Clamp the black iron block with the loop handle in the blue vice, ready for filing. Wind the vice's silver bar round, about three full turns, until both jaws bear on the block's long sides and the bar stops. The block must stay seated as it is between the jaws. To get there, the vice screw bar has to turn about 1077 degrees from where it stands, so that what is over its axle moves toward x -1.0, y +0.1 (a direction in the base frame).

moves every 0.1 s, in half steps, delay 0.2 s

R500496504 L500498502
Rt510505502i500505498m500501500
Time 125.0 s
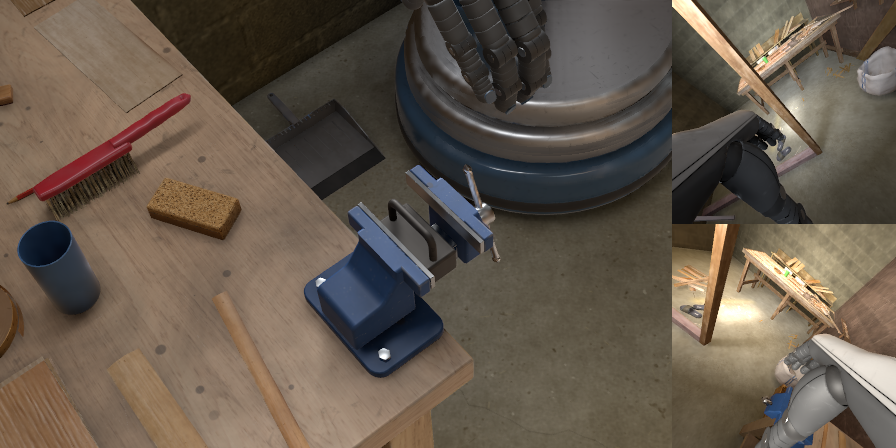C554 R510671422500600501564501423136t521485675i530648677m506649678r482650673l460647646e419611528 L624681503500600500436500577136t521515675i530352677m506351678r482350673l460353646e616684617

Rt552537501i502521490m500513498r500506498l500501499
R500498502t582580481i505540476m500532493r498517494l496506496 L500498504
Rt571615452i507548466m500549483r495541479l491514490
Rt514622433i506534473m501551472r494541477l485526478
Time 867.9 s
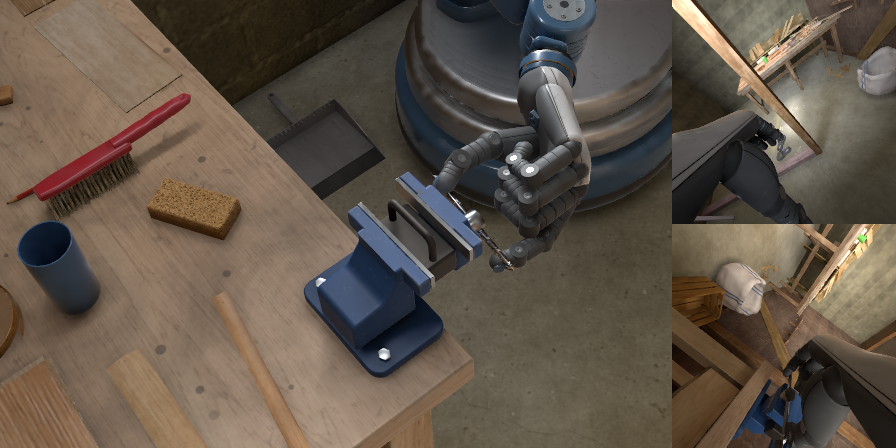C554 R510726405421508439561512422046t487522670i522618679m509562605r486557593l470555585e492681559 L624681503500600500436500577136t521516675i530352677m506351678r482350673l460353646e615683617

R486484500479490506500i482536489
hold
R486484500479490506500i481536489
hold
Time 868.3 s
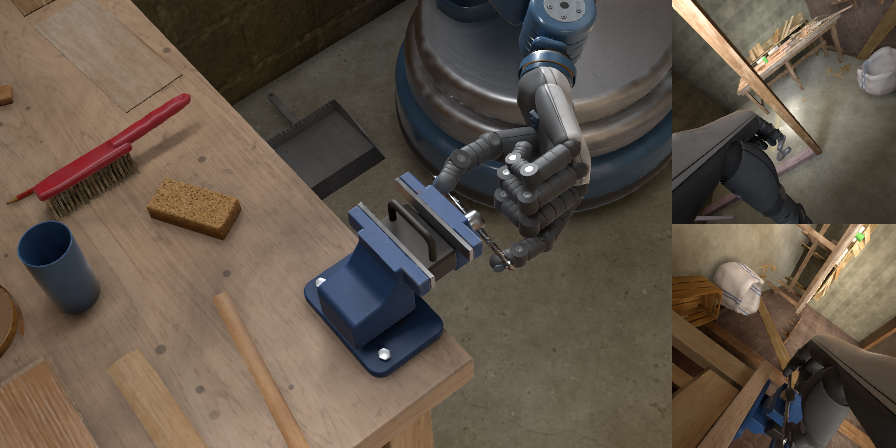C554 R510726405421508439561510422046t487522670i522618678m509562605r486557593l470555585e492681559 L624681503500600500436500577136t521516675i530352677m506351678r482350673l460353646e615683617

hold
R484484502479490508500t530477503i481537490
Ri480537489
Ri480538489
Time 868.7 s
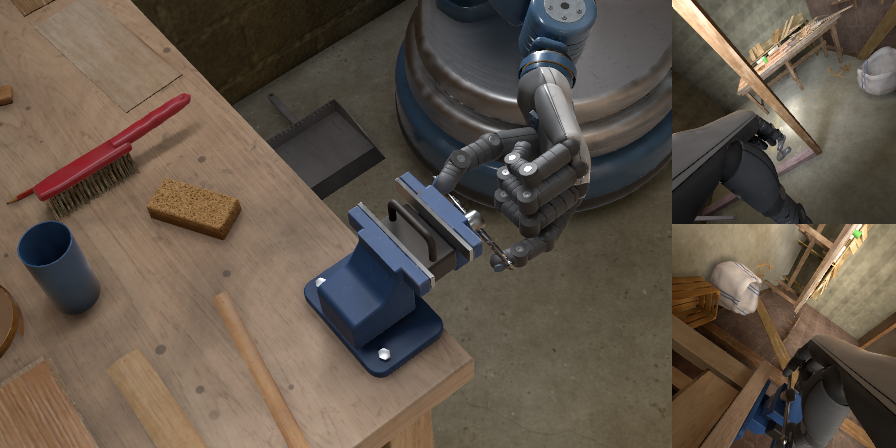C554 R510726404421509439561508421046t486522670i522618678m509562605r486557593l470555585e492681559 L624681503500600500436500577136t521516675i530352677m506351678r482350673l460353646e615683617

R486484500479490510500
hold
R486484500479490508500i480538489
R486484500479492506500
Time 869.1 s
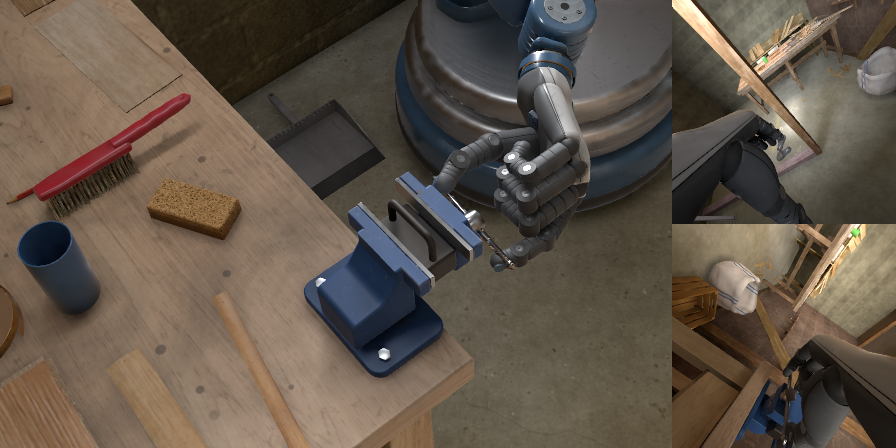C554 R510726404421509439561506421046t486522670i522618678m509562605r486557593l470555585e492681559 L624681503500600500436500577136t521516675i530352677m506351678r482350673l460353646e615683617

R486484500479492506500i479537489
hold
R486484500479492506500
hold
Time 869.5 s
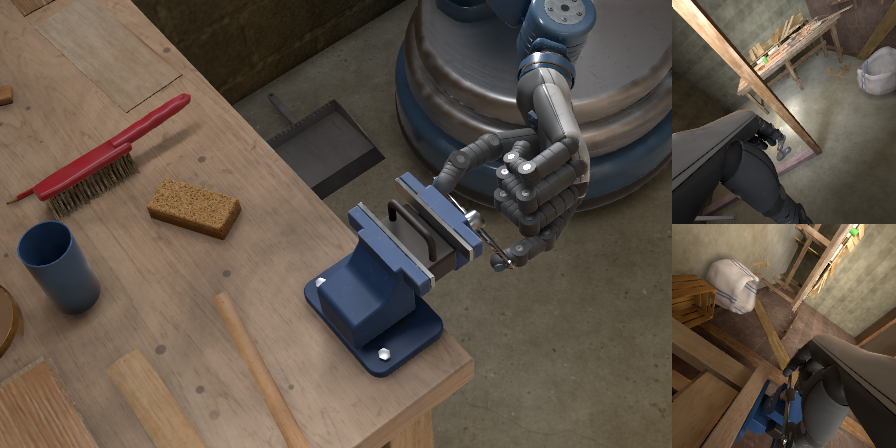C554 R510726404421508439562505421046t486523670i522618679m509562605r486557593l470555585e492681558 L624681503500600500436500577136t521516675i530352677m506351678r482350673l460353646e615683617

R486484500479492506500
hold
Ri479536488
hold
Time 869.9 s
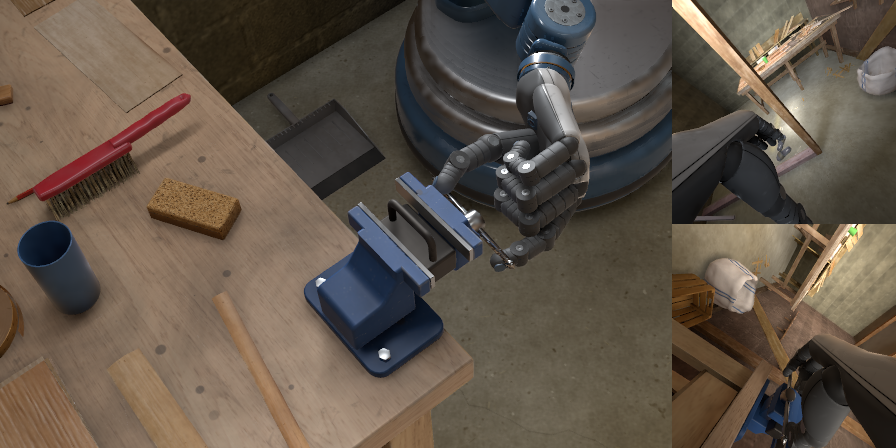C554 R510726404421508439562504421046t487523670i522619679m509562605r486557593l470555585e492681558 L624681503500600500436500577136t521516675i530352677m506351678r482350673l460353646e615683617

hold
hold
hold
Ri479536489
R486484500478492504500t529477502
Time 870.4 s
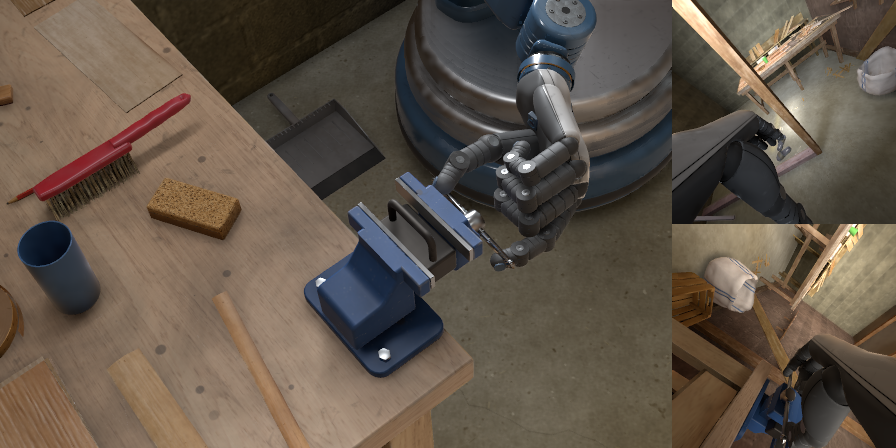C554 R510726404421507439561504421047t487522670i521619678m509562605r486557593l470555585e492681558 L624681503500600500436500577136t521516675i530352677m506351678r482350673l460353646e615683617

hold
hold
R488484499480492504500t529477503
hold
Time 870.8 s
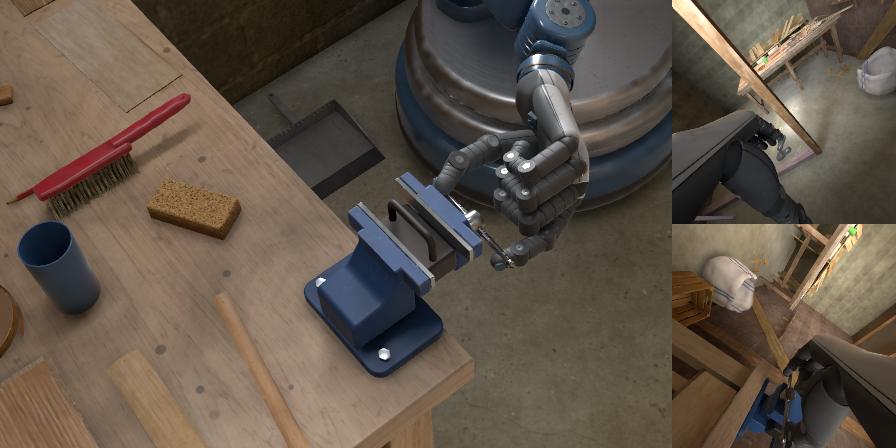C554 R510726404421506439562504421046t488523670i521619678m509562605r486557593l470555585e491681558 L624681503500600500436500577136t521516675i530352677m506351678r482350673l460353646e615683617

R488484499480492504500
hold
R486484500478492504500
hold
hold
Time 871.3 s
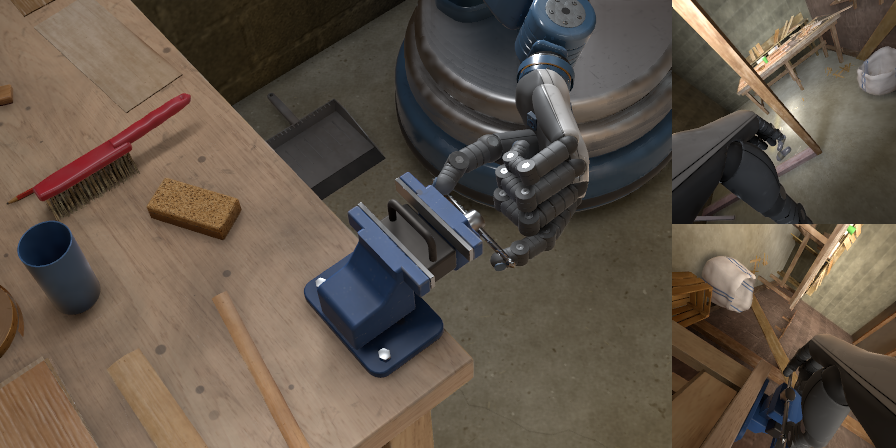C554 R510726404421507439562503421047t488522670i521619678m509562605r486557593l470555585e492681558 L624681503500600500436500577136t521516675i530352677m506351678r482350673l460353646e615683617

R488482499
R488482499480492504500
Ri480536489
Rt529477502
R486484500478492504500
